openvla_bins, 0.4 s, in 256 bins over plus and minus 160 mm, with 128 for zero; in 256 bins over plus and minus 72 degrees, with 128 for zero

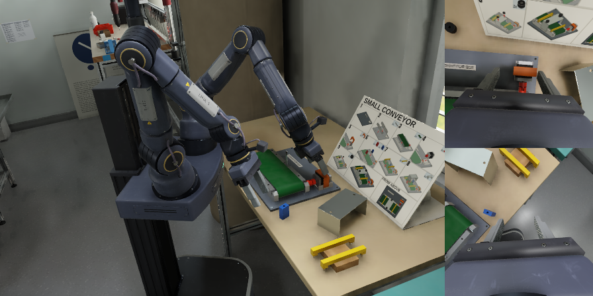R 110 140 1061, 46 86 22, -42 43 -80, 66. L 338 61 1290, 49 70 52, 32 42 -85, 82. Base. Camera 789, -11 -87 -47

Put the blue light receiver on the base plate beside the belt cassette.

161 132 176 131 153 138 118 94 83 174 129 129 126 191 128 128 128
